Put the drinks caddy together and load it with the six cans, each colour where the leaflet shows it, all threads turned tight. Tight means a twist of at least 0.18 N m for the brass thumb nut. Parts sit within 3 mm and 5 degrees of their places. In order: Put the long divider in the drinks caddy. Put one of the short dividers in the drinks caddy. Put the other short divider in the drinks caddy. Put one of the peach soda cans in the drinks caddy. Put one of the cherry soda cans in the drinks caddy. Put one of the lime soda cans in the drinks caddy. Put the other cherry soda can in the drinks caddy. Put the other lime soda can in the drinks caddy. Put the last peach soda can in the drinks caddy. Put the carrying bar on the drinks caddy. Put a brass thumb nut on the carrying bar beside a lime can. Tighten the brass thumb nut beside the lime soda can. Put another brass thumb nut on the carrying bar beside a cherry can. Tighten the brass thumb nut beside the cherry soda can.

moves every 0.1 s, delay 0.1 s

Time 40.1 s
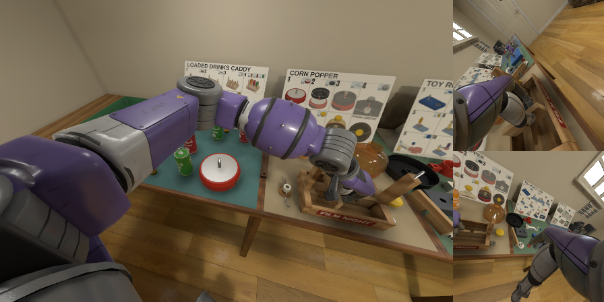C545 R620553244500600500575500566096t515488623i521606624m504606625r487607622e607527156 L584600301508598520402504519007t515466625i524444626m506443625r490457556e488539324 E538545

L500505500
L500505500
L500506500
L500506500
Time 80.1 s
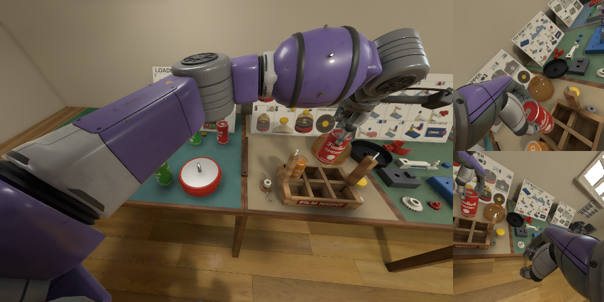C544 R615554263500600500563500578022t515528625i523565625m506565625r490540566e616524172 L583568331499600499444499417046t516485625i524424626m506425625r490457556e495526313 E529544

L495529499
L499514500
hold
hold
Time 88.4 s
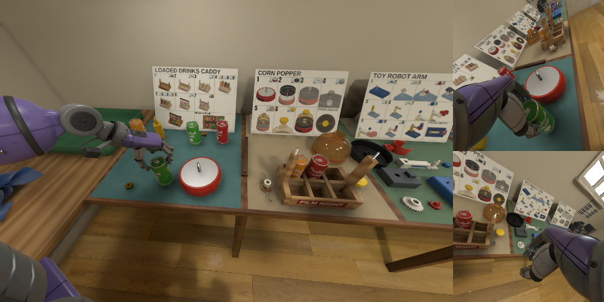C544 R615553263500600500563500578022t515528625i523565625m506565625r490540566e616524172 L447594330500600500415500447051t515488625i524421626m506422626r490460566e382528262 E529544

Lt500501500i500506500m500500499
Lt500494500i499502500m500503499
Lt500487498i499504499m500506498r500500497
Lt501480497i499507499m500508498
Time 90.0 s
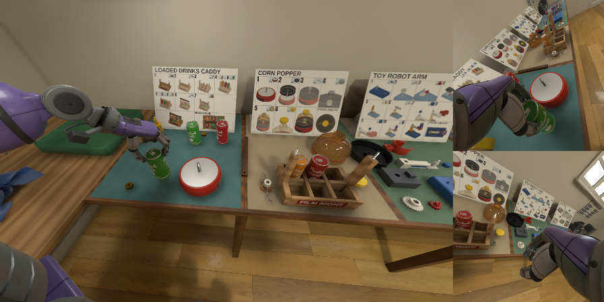C544 R615553263500600500563500578022t515528625i523565625m506565625r490540566e616524172 L447584330500600500415500447046t515485624i524424625m506425625r490458556e382528260 E529544

L513469518
L521468528
L528472535500499500500
L533477537500498500500
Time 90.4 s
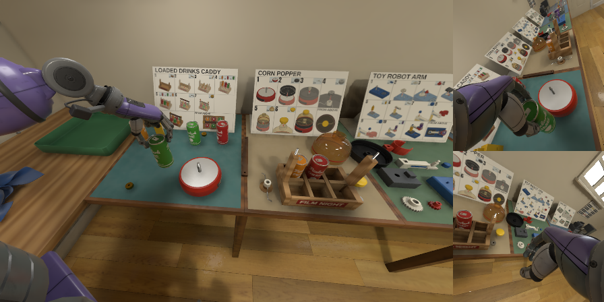C544 R615553263500600500563500578022t515528625i523565625m506565625r490540566e616524172 L452572337500600500415500447046t515485624i524424625m506425625r490457555e384528269 E529544

L538480532500497500500
L542480528500497501500
L545485524501497501500
L548490522501497500500e532497539
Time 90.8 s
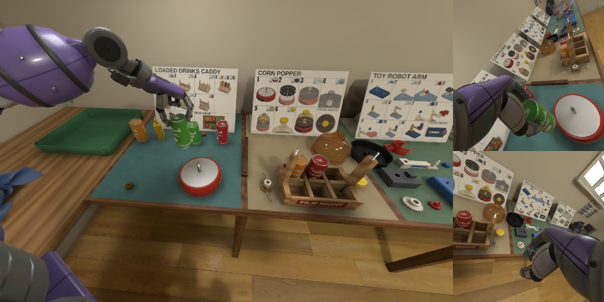C544 R615553263500600500563500578022t515528625i523565625m506565625r490540566e616524172 L468563351500600499417499444046t515485624i524424625m506425625r490457555e394529289 E529544

L550497520501497500500e534496535
L551501519501497500500e537497533
L551507517501497500500
L551509516501497500500
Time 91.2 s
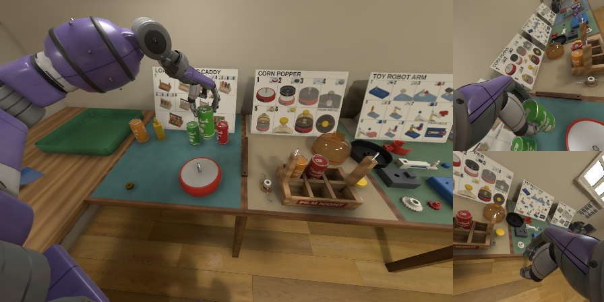C544 R615554263500600500563500578022t515528625i523565625m506565625r490540566e616524172 L488562360499600500420499441046t515485624i524424625m506425625r490457555e409528305 E529544

L552511515501497500500
L552511514501497499500
L551511512501497499500
L552511510501497500500e547500516
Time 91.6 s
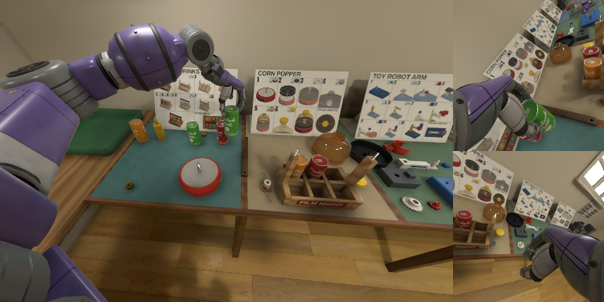C544 R615554263500600500563500578022t515528625i523565625m506565625r490540566e616524172 L510566366499600500422499437046t515485624i524424625m506425625r490457555e427529316 E529544

L554509508501497500500e549498513
L553507507501496500500e550499509
L553506505501496500500e550500505
L554506503501497500500e554501502
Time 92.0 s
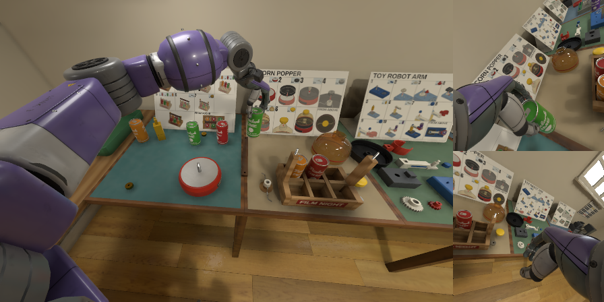C544 R615554263500600500563500578022t515528625i523565625m506565625r490540566e616524172 L533570370499600500426499433046t515485624i524424625m506425625r490457555e448529321 E529544

L554505499501497500500e553500498
L554501496501496500500e553497493
L553499493501496500500e554498489
L553496490501496500500e555496484
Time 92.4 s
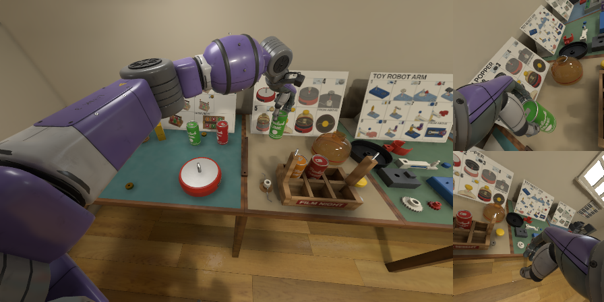C544 R615554263500600500563500578022t515528625i523565625m506565625r490540566e616524172 L556572370498600500429499429046t515485624i524424625m506425625r490457555e472529321 E529544

L551495487501496500500e554494480
Re499499500 L550492483502496499500e552492476
L548491478502496500500
L546492475501496500500
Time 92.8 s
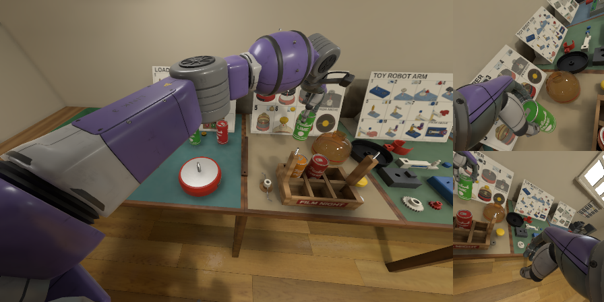C544 R615554263500600500563500578022t515528625i523565625m506565625r490540566e616524172 L578570364498600500433499425046t515485624i524424625m506425625r490457555e496527312 E529544

L544499468500496500500m499511497
L537502465501496500500
L523501466
L509499467501498500500
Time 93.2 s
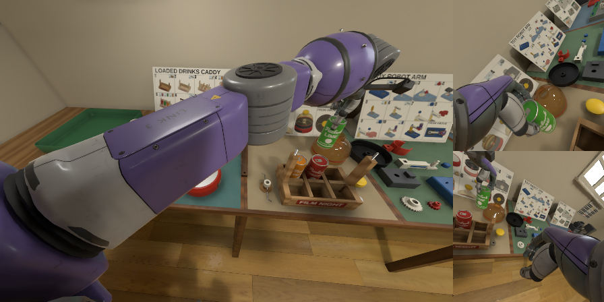C544 R615554263500600500563500578022t515528625i523565625m506565625r490540566e616524172 L596569352498600500438499421046t515485624i524424625m506425625r490457555e516525296 E529544

L500498470
L498504467500498500500e483498515
L497515462500497500500e487500512
L497523469499497500500e493505507
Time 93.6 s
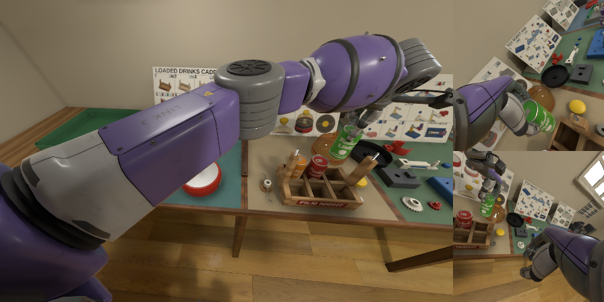C544 R615554263500600500563500578022t515528625i523565625m506565625r490540566e616524172 L599569338499600502440500420046t516485624i524424625m505425625r490457555e511525301 E529544

L498524484499498500500
L498518496
hold
L500500500
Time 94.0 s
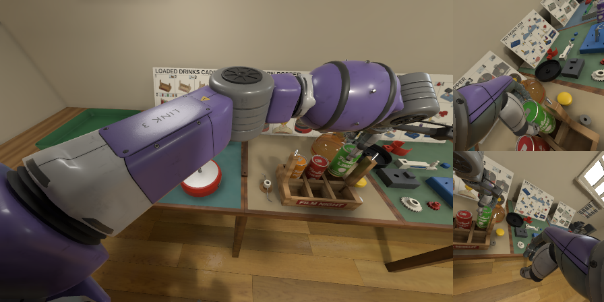C544 R615554263500600500563500578022t515528625i523565625m506565625r490540566e616524172 L598579329498600501443500418046t516486624i524424625m505425625r490457555e508529304 E529544

hold
hold
L500502500
L500506500500500501500
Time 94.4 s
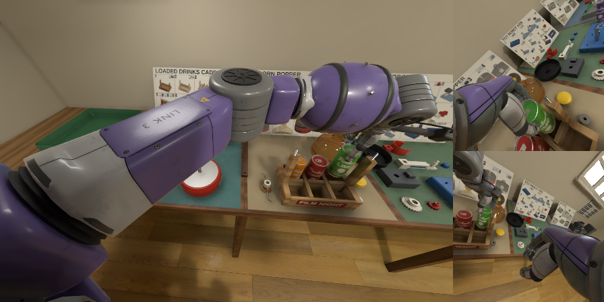C544 R615554263500600500563500578022t515528625i523565625m506565625r490540566e616524172 L598580329499600501443500418046t516486624i524424625m505425625r490457555e508529304 E529544

L500511500
L500514500
L499517500
L499521500
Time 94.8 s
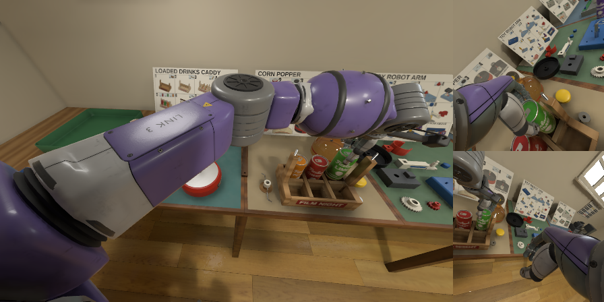C544 R615554263500600500563500578022t515528625i523565625m506565625r490540566e616524172 L598584329498600501443499418046t516486624i524424625m505425625r490457555e509531303 E529544

L500521500
L500515500t499482497i500508499e501514499
L500508500
hold
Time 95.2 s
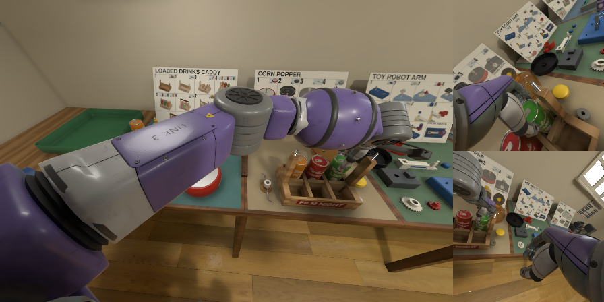C544 R615554263500600500563500578022t515528625i523565625m506565625r490540566e616524172 L598592329498600501443499418046t515486624i524424625m505425625r490457555e509537303 E529544

L500499500
hold
Lt501482497m501510497
L500500500t500491499i500504500m500505499
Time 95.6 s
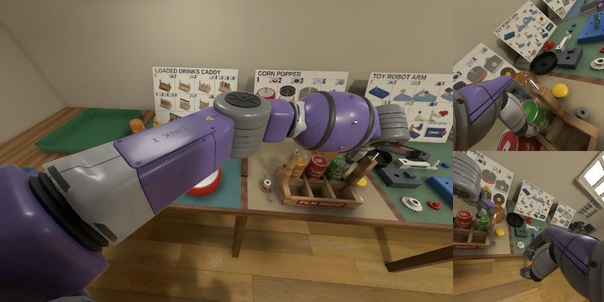C544 R615554263500600500563500578022t515528625i523565625m506565625r490540566e616524172 L597593329498600501443499418046t514486624i524424625m505425625r490457555e509537303 E529544

Lt500501500i500499500m499500500
Lm499499500
Lt500501500i500498500m500498500
Lt500501500i500498500m500498500
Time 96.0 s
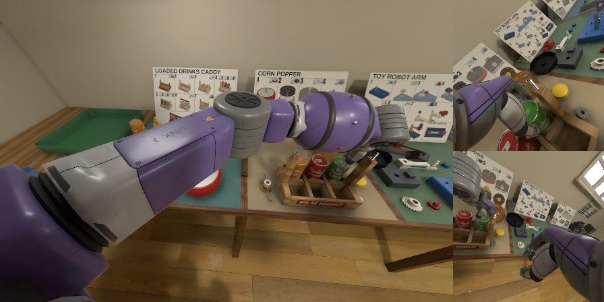C544 R615554263500600500563500578022t515528625i523565625m506565625r490540566e616524172 L598593329498600501443500418050t514488624i524422625m505423626r490457555e509537303 E529544

Lt500503500i500496500m500497500
Lt500506500i500493500m500492500r500502504
Lt500504500m501493500r500503506
Lt501501500r500503507
Li499499500r500501506
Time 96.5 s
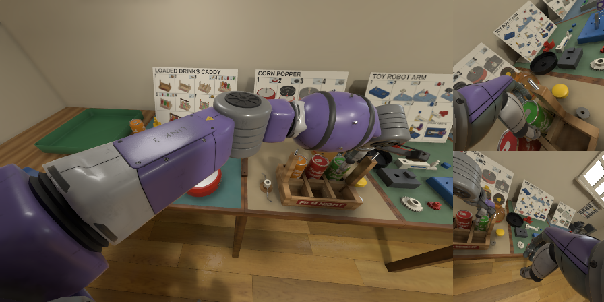C544 R615554263500600500563500578022t515528625i523565625m506565625r490540566e616524172 L598592329498600501443500418061t514493624i524416625m505416626r490459559e509537303 E529544

L500492500r500500505
L500480500t500499500r500499503
L491472505500501500500
L477472513500503500500
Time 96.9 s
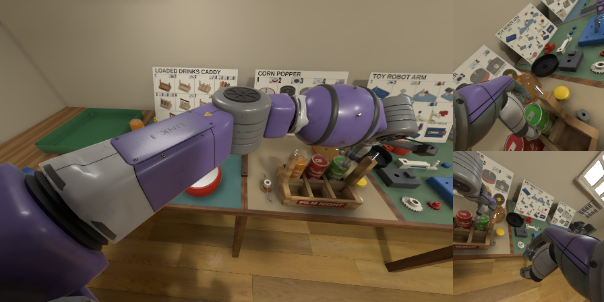C544 R615554263500600500563500578022t515528625i523565625m506565625r490540566e616524172 L597587329498600501443500418061t515492624i523415625m506415626r490460566e509536303 E529544

L464477521500504500500
L457487525499505500500i500499500m500499500e453493528
L454493527499505500500t500505500i500495500m500495500e450496525
L453497526499505500500e451499520
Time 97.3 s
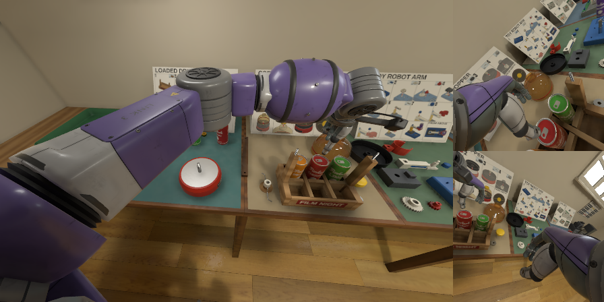C544 R615554263500600500563500578022t515528625i523565625m506565625r490540566e616524172 L582579338498600501438500422062t515491624i523415625m506415626r490460566e494531313 E529544

L453498527499506500500e449500516
L452501528499506500500e451502513
L453501527500505500500e453503509
L453499527500505500500e456502506
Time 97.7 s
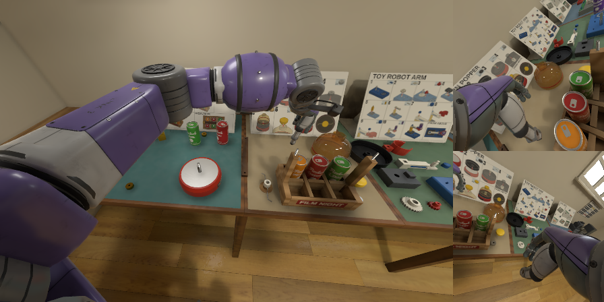C544 R615554263500600500563500578022t515528625i523565625m506565625r490540566e616524172 L562578350499600501432500427071t515496624i523410625m506410626r490460566e473531320 E529544

L453500527499505500500e458501503
L452500528499505500500
L454499527500505500500
L453500527500505500500
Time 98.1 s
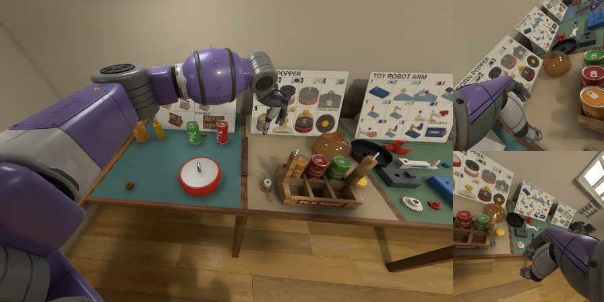C544 R615554263500600500563500578022t515528625i523565625m506565625r490540566e616524172 L542578361499600501426500432071t515496624i523410625m506410626r490460566e455532322 E529544

L453501527499505500500
L454501526499505500500e471501494
L454501526500505500500e474498494
L454502527500505500500
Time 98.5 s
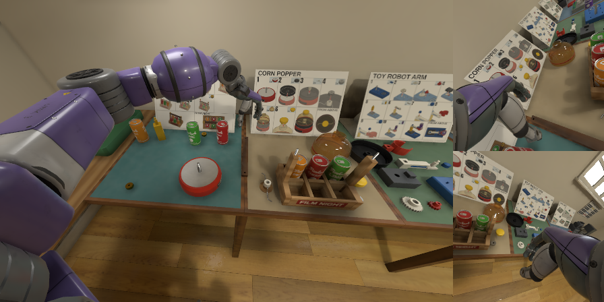C544 R615554263500600500563500578022t515528625i523565625m506565625r490540566e616524172 L522578372500600501421500438071t515496624i523410625m506410626r490460566e440533320 E529544

L454504527499505500500
L456506526499505500500
L464509520500504500500
L476511514500503500500
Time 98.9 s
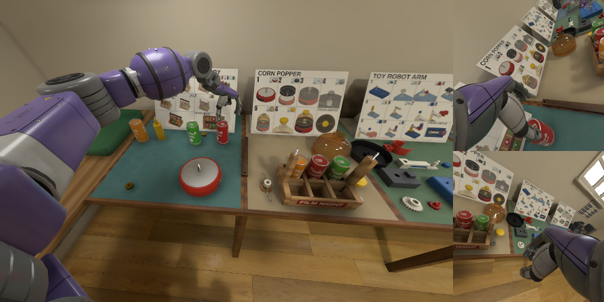C544 R615554263500600500563500578022t515528625i523565625m506565625r490540566e616524172 L503580383500600500417500444071t515496624i523410625m506410626r490460566e433535318 E529544

L486509508500502500500
hold
hold
L501500500
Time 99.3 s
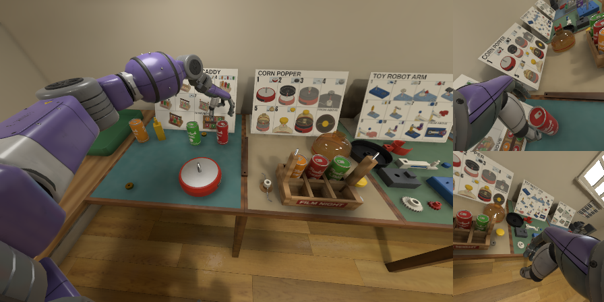C544 R615554263500600500563500578022t515528625i523565625m506565625r490540566e616524172 L498583386501600500416500446071t515496624i523410625m506410626r490460566e431536317 E529544

hold
L500506501
L501515501500500501500
L501520501
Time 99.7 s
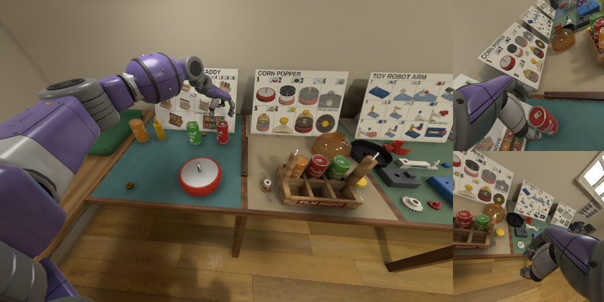C544 R615554263500600500563500578022t515528625i523565625m506565625r490540566e616524172 L498585386500600500416500446071t515496624i523410625m506410626r490460566e432537317 E529544

L501521501
L500518500
L500514500
L500509500
